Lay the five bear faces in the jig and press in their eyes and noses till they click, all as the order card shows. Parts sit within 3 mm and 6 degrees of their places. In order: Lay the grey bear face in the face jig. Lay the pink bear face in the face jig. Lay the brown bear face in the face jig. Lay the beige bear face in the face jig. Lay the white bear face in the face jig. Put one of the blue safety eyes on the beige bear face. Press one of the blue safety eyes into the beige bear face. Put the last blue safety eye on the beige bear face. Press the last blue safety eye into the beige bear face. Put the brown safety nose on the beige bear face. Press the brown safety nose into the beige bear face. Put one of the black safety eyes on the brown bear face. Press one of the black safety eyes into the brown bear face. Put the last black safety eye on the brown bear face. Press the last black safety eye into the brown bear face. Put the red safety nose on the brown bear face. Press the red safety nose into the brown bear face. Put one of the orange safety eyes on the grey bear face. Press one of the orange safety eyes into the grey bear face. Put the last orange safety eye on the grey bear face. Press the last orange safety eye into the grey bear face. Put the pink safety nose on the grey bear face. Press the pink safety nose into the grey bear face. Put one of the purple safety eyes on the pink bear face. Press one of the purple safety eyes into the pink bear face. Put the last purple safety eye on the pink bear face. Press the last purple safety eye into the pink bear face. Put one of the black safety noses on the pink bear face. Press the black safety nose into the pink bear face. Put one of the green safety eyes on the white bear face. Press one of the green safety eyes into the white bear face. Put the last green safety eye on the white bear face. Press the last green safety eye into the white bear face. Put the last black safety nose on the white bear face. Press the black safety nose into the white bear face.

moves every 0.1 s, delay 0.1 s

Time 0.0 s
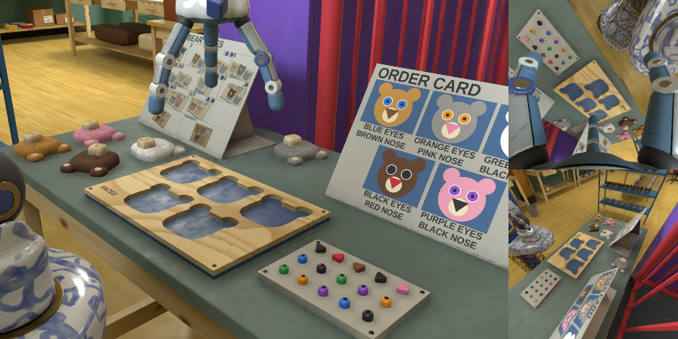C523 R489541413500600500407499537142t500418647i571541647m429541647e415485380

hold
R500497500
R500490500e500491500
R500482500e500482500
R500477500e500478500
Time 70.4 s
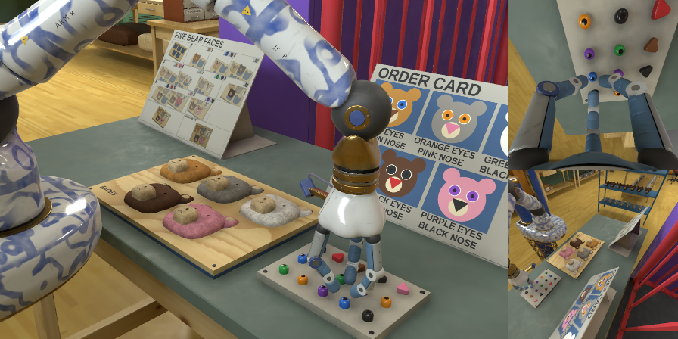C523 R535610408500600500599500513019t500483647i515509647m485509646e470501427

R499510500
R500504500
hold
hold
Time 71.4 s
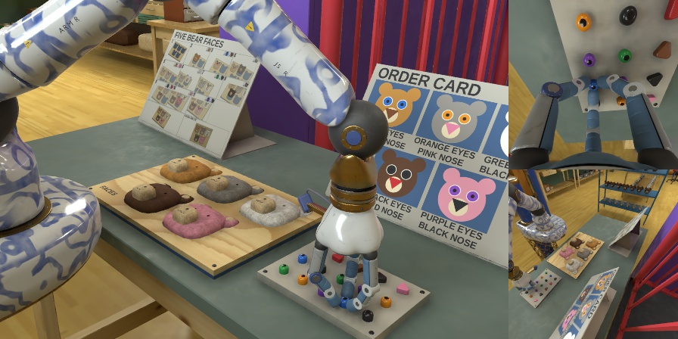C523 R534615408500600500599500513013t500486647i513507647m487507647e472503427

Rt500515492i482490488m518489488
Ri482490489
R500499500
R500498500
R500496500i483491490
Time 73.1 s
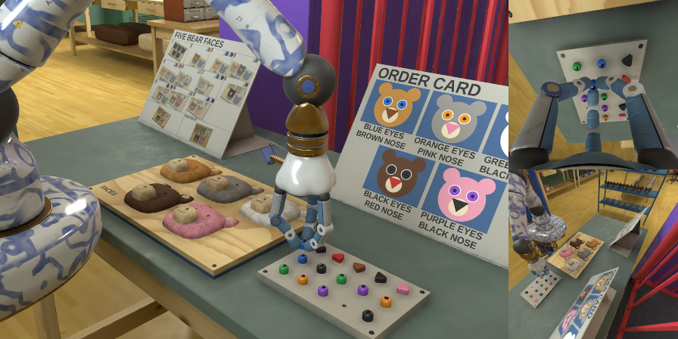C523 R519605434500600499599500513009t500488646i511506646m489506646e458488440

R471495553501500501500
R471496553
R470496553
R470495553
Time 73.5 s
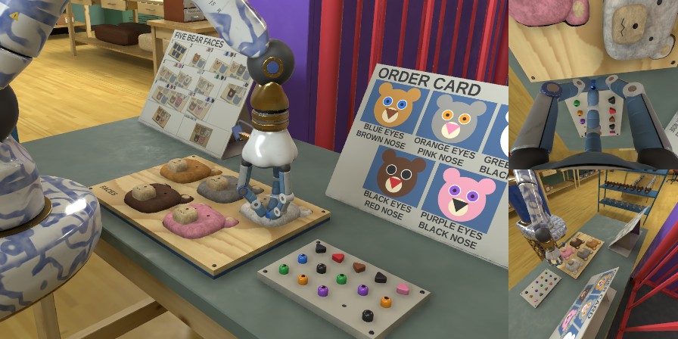C523 R504603460500600500599500513009t500488646i511506646m489506646e446482451

R471495552
R471496552
R471495553501500500500
R470496553
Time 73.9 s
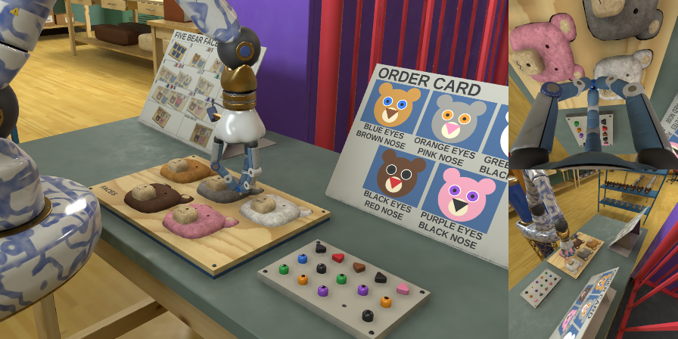C523 R493601479500600500599500513009t500488646i511506646m489506646e439481457

R470497552
R470498553
R471499553
R471500554
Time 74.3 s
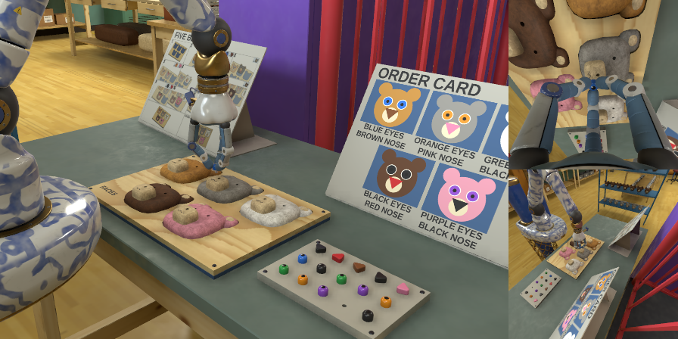C523 R478599504500600500599500513009t500488646i511506646m489506646e431482468

R470501554
R472503550
R475506543
R483510531
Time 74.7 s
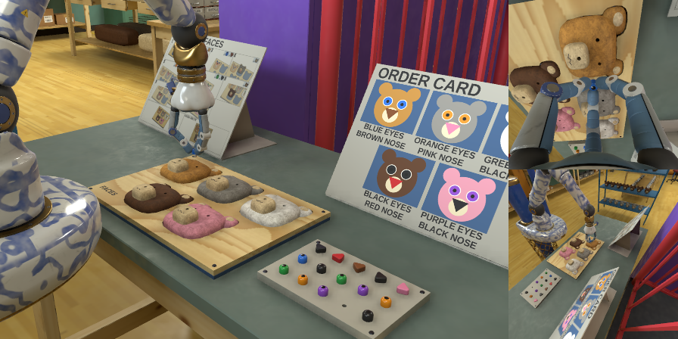C523 R466600524500600499599500513009t500488646i511506646m489506646e427485476

R491512517
R497510507
R499505501
hold
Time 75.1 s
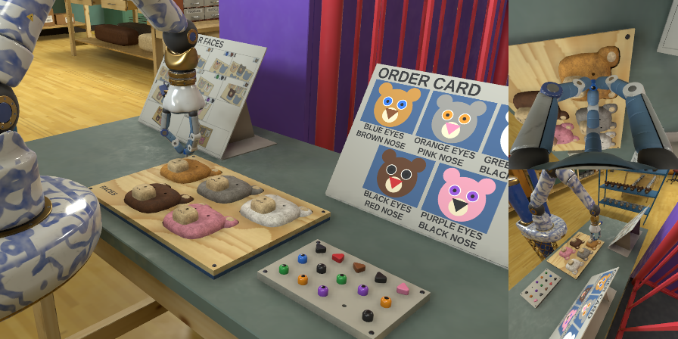C523 R461605533500600500599500513009t500488646i511506646m489506646e426489482

hold
hold
R499501501t500511495i486492492m515492492
R498502502t500509495i488493493m513493493
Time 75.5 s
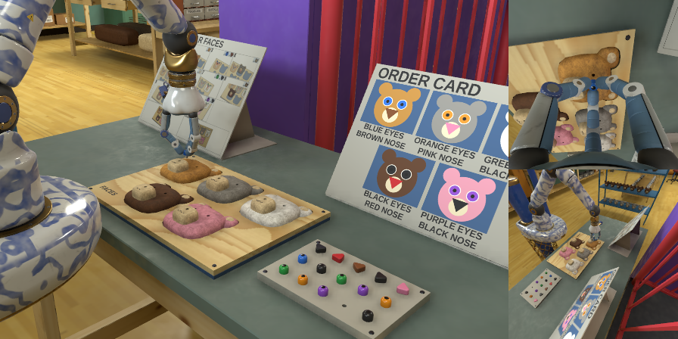C523 R461605533500600500599500513010t500488646i511506646m489507646e426489482

R498504502t500508496i490494494m511494494
R499505501t500507497i491495495m510495495
R500505500i492495496m509495495
R500505500t500506497i492496496
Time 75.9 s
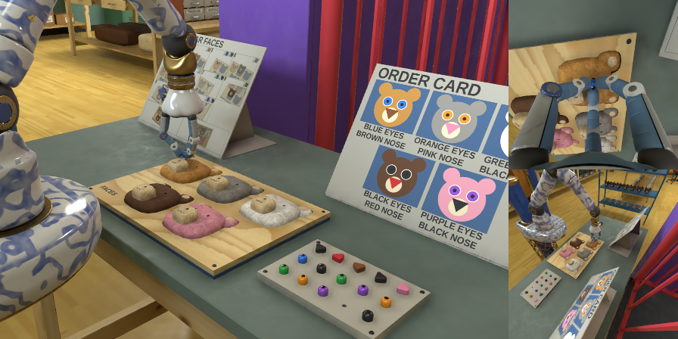C523 R460607534500600500599500513010t500487646i512506646m488507646e426490483

R500505500m508495496
R500505500
R500504500i492496496m508496496
Ri493496496
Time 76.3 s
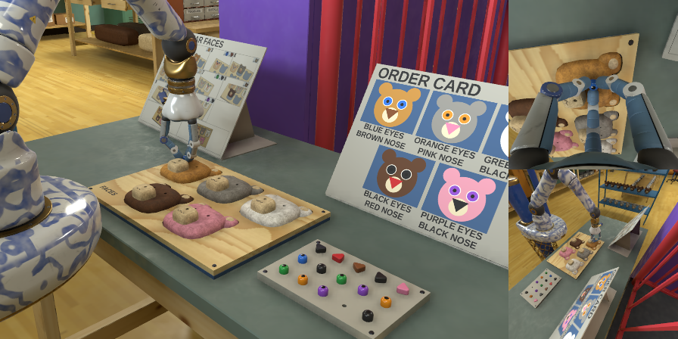C523 R460609534500600500599500513011t500487646i512507646m488507646e426491484

hold
hold
Rt500504498i495497497m505497497
Rt500501500i499499500m501499500
Rt500499500i501500500m499500500
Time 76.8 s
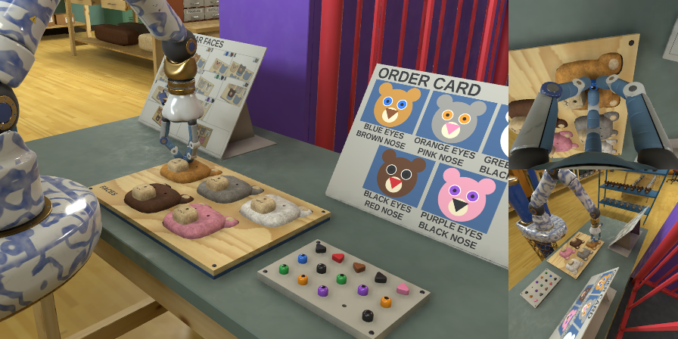C523 R460609534500600500599500513011t500487646i512507646m488507646e426492484

Rt500499500i501501500m499501500
Rt500498500i502501500m498501500
hold
hold
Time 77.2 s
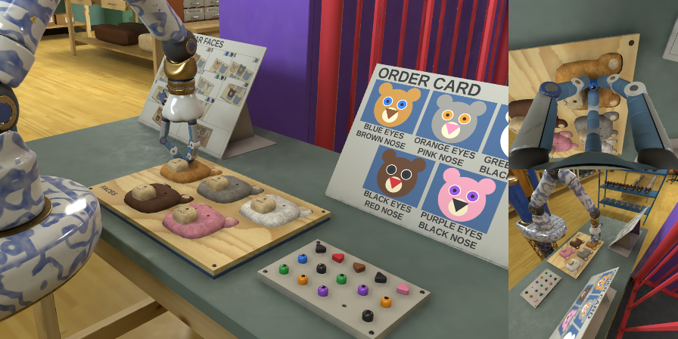C523 R460609534500600500599500513016t500485646i514508646m486508647e426492484

Rt500498500
R500499500i501501500m499500500
R500494499
R500490499t500499500
hold
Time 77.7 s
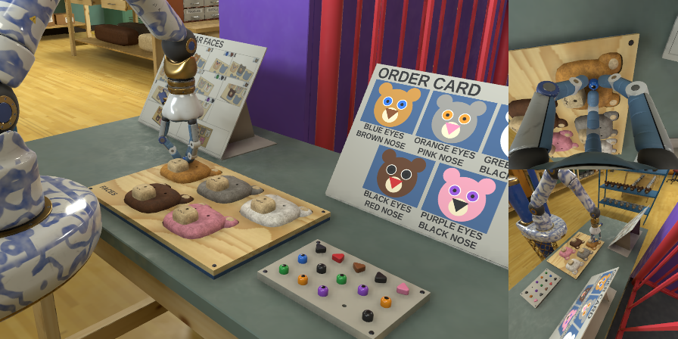C523 R460608534500600500599500513019t500483647i515509647m485509647e426491483

hold
hold
hold
Rt500504500i497498500m504498500
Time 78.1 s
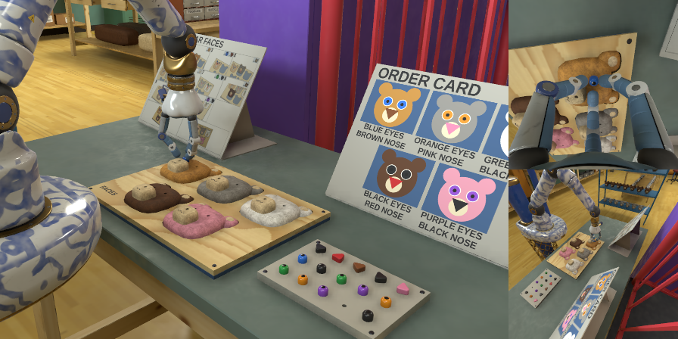C523 R460607534500600500599500513019t500482647i515509647m485509647e426490483

R501500500t500505500i496498500m505497500
R501501500t500505500i496498500m505497500
R500502500t500505500i495497500m505497500
R500503500t500505500i496497500m505497500
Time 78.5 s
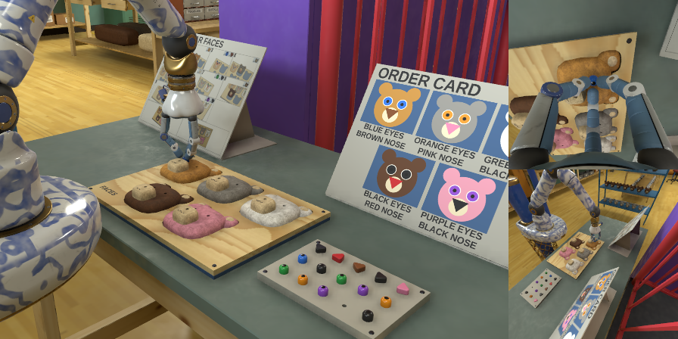C523 R460607534500600500599500513008t500488647i511506647m490506647e426491483

R500504500t500505500i495497500m505497500
R500506500t500505500i499500500m501499499
R500508500t500501499i498499499m503499498
Rt500506496i492495495m509495494
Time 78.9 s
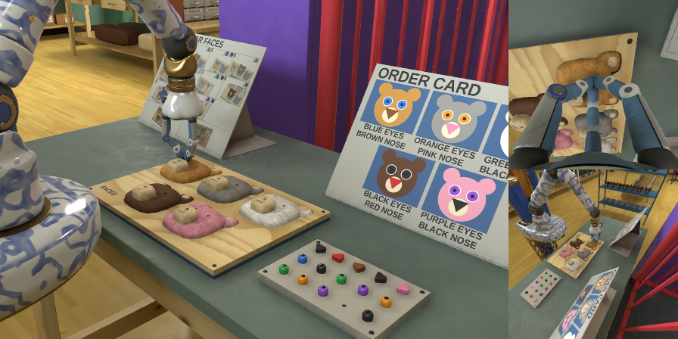C523 R460608534500600500599500513003t500492647i509505647m492505647e426491483

Rm509495495
Ri492496496
R499506500
R499505500t500505498
R499499500t500502498i496498497m505498497
R500492500t500496500i502501499m498502499
R502486496t500491501i506504500m493504500
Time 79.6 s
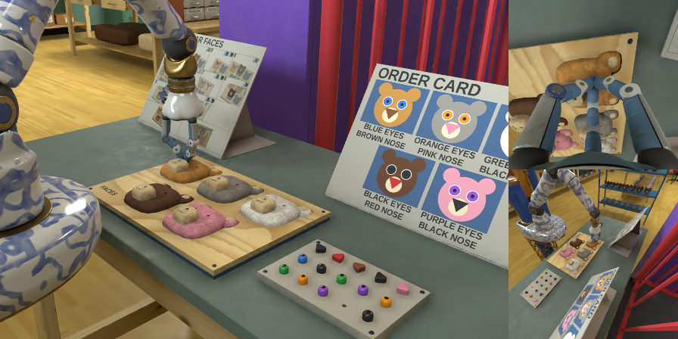C523 R460608534500600500599500513002t500492646i508505646m492504646e426491483

R506483489t500491501i507504501m492505501
R515488475500495500500
R524495461500489500500
R531498450499484500500
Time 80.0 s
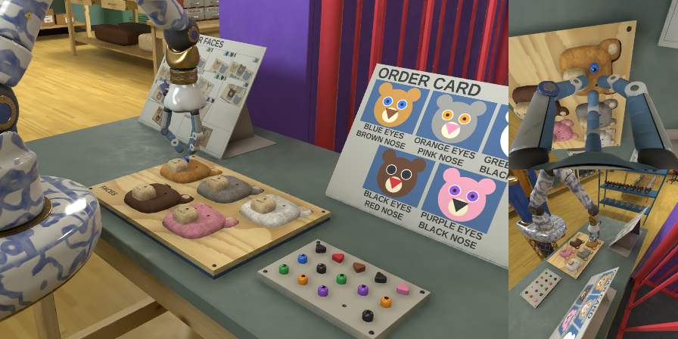C523 R464602528500600501599500516017t500483646i514508646m486508646e427487478

R534499444499481500500
R534500443499479500500
R535500441500478500500
R535500441499476500500
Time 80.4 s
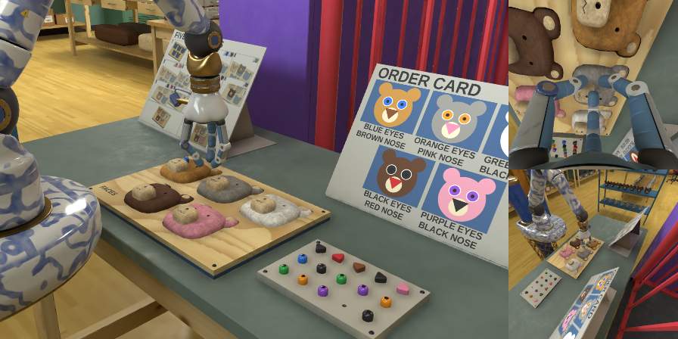C523 R478602506500600500591500541019t500482646i515508646m485509647e434483466

R535500442499475500500
R534501444499475500500
R535501443499475500500
R535502442499475500500
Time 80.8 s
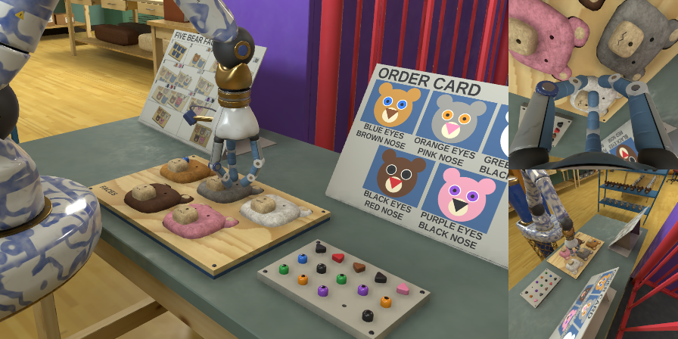C523 R494602482500600501570500571019t500482646i515508646m485509647e443481454

R535503442499475500500
R535504443500477500500
R533505444500479500500
R530505450499481499500
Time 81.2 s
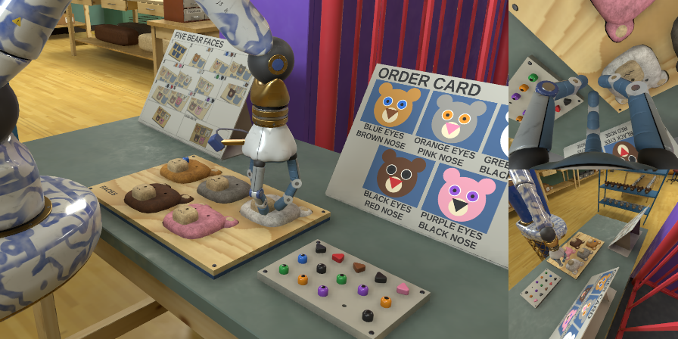C523 R509603457499600501541500591019t500482646i515508646m485509647e453484441

R524505459499483499500
R516504472499489499500
R510502483500494499500
R505500493500497499500
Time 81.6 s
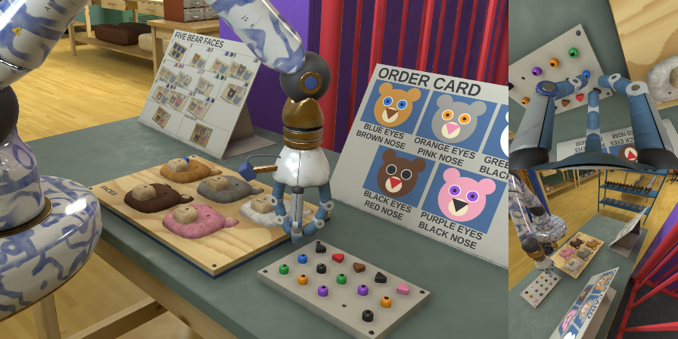C523 R520606439499600500518500598019t500482646i515508646m485509647e459489431

hold
hold
hold
R500504500
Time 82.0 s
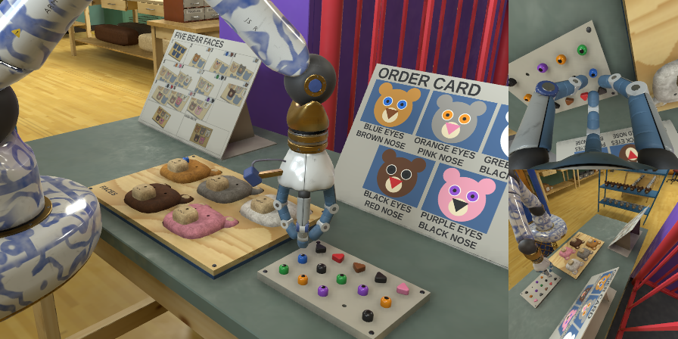C523 R521606437500600500515500599019t500482646i515508646m485509647e460490430

R500509500
R499516500
R499521500
R500518500
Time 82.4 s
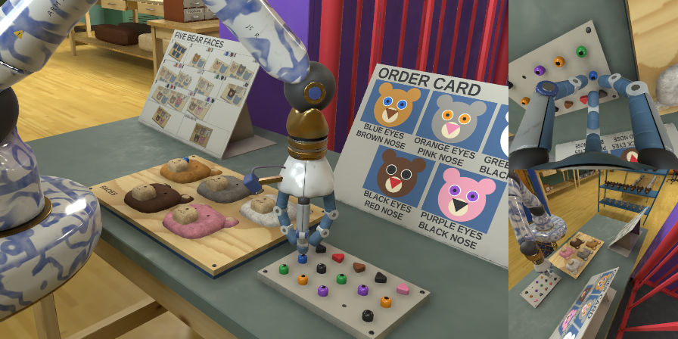C523 R521610437500600500515500599019t500482646i515508646m485509647e462491430

R500512500
R499505500500500500500
hold
R500501500
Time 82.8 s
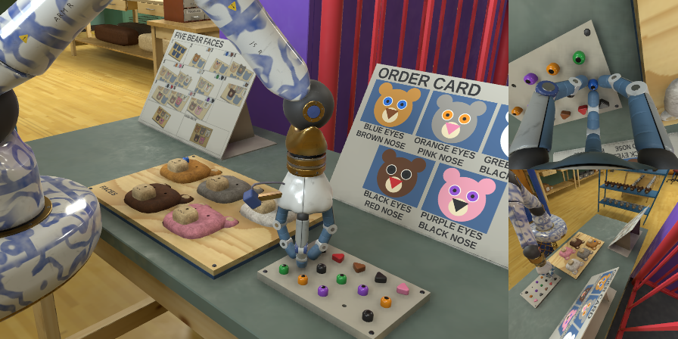C523 R521615437500600500515500599019t500483646i515508646m485509646e464494431

hold
Rt500502500i498499500m502499500
Rt500504500i497498500m504498500
hold
Rt500504500i496498500m504498500
Rt500502499i497499499m503498499
Rt500507496i490495494m510494494
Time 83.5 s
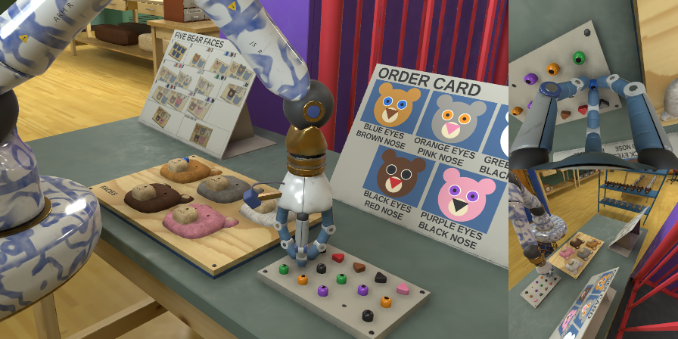C523 R521615437500600500515500599013t500486647i512507647m488508647e464494431

Rt500513493i484491489m516490489
Rt500514493i483490489m518490489
Rm517490489
R500499500i484491490
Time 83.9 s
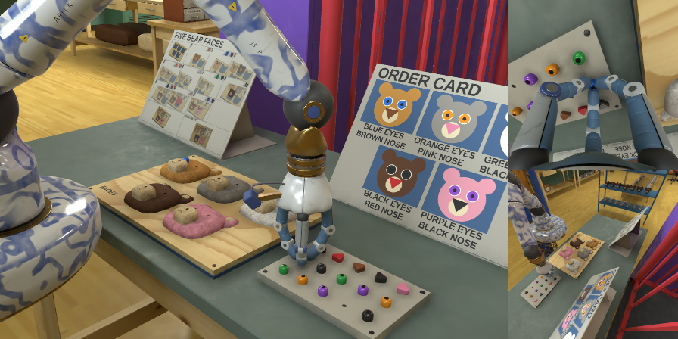C523 R521615437500600500515500599010t500487646i511506645m489507646e465494431

R500497500
R500495500
R500493500
R500491500
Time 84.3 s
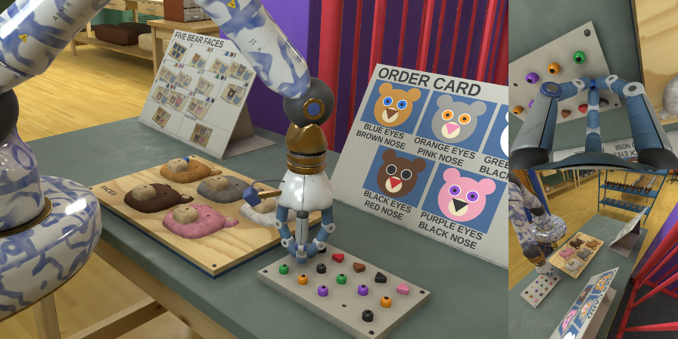C523 R521614437500600500515500599010t500487646i511506645m489507646e464493430

R499489501
R495488508
R490489517
R484488530
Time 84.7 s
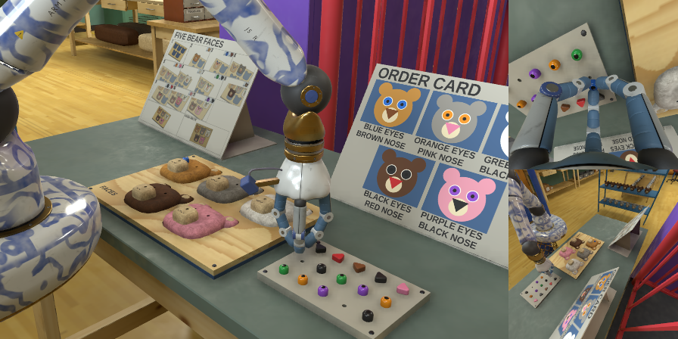C523 R520609440500600500515500599010t500487646i511506645m489507646e461491431

R478486541
R473485548
R472486549
R471488551
